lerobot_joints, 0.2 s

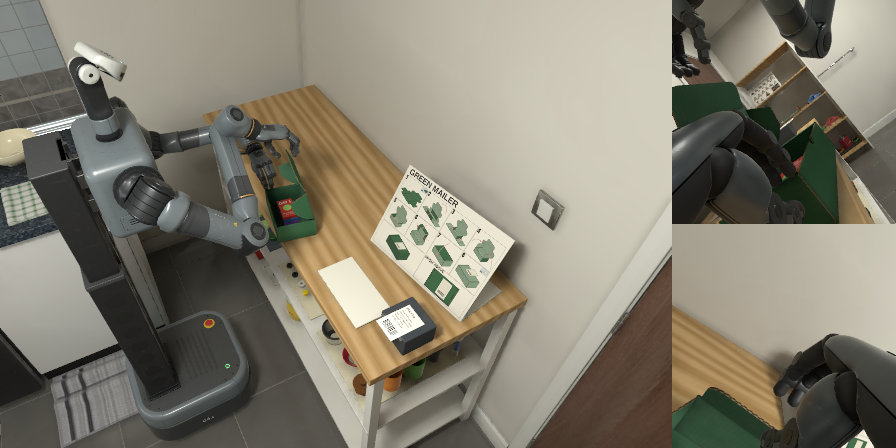R joints 43 19 -48 122 -4 -113 66, 526 -19 1152, 27 -6 -96, 94 -19 27, 33, tips 17 22 124, 26 72 124, 6 72 124, -15 72 121. L joints 12 33 -13 96 106 -75 -77, 488 98 933, 1 -61 -79, 0 79 -61, 23, tips 16 -27 123, 25 -66 125, 6 -67 124, -13 -41 67. Torso joints 745. Base. Camera 48 -1223 2113, 34 62 -71, 87 -48 0
{"right_j1.pos": 42.7, "right_j2.pos": 19.2, "right_j3.pos": -48.2, "right_j4.pos": 121.7, "right_j5.pos": -4.4, "right_j6.pos": -113.3, "right_j7.pos": 66.1, "right_grip.pos": 34, "right_thumb_x.pos": 17.2, "right_thumb_y.pos": 22.4, "right_thumb_z.pos": 123.5, "right_index_x.pos": 25.8, "right_index_y.pos": 71.8, "right_index_z.pos": 124.5, "right_middle_x.pos": 5.6, "right_middle_y.pos": 72.1, "right_middle_z.pos": 124.3, "right_ring_x.pos": -14.8, "right_ring_y.pos": 72.3, "right_ring_z.pos": 121.1, "left_j1.pos": 12.1, "left_j2.pos": 33.1, "left_j3.pos": -13.4, "left_j4.pos": 95.6, "left_j5.pos": 106.5, "left_j6.pos": -74.9, "left_j7.pos": -76.7, "left_grip.pos": 24, "left_thumb_x.pos": 16.3, "left_thumb_y.pos": -27.0, "left_thumb_z.pos": 123.1, "left_index_x.pos": 25.3, "left_index_y.pos": -66.4, "left_index_z.pos": 124.6, "left_middle_x.pos": 5.6, "left_middle_y.pos": -67.4, "left_middle_z.pos": 124.4, "left_ring_x.pos": -13.1, "left_ring_y.pos": -40.5, "left_ring_z.pos": 66.6, "t1.pos": 744.9, "forward.pos": 0.0, "left.pos": 0.0, "turn_left.pos": 0.0}

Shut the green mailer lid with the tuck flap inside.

{"right_j1.pos": 42.7, "right_j2.pos": 19.3, "right_j3.pos": -48.0, "right_j4.pos": 121.2, "right_j5.pos": -4.2, "right_j6.pos": -112.9, "right_j7.pos": 66.0, "right_grip.pos": 34, "right_thumb_x.pos": 17.2, "right_thumb_y.pos": 22.0, "right_thumb_z.pos": 123.6, "right_index_x.pos": 25.7, "right_index_y.pos": 71.5, "right_index_z.pos": 124.4, "right_middle_x.pos": 5.6, "right_middle_y.pos": 71.9, "right_middle_z.pos": 124.2, "right_ring_x.pos": -15.1, "right_ring_y.pos": 73.0, "right_ring_z.pos": 121.1, "left_j1.pos": 12.6, "left_j2.pos": 32.9, "left_j3.pos": -14.4, "left_j4.pos": 94.7, "left_j5.pos": 105.2, "left_j6.pos": -74.6, "left_j7.pos": -76.4, "left_grip.pos": 21, "left_thumb_x.pos": 15.7, "left_thumb_y.pos": -27.4, "left_thumb_z.pos": 122.6, "left_index_x.pos": 25.6, "left_index_y.pos": -66.0, "left_index_z.pos": 124.1, "left_middle_x.pos": 5.6, "left_middle_y.pos": -60.4, "left_middle_z.pos": 124.4, "left_ring_x.pos": -13.3, "left_ring_y.pos": -40.5, "left_ring_z.pos": 66.7, "t1.pos": 744.3, "forward.pos": 0.0, "left.pos": 0.0, "turn_left.pos": 0.0}
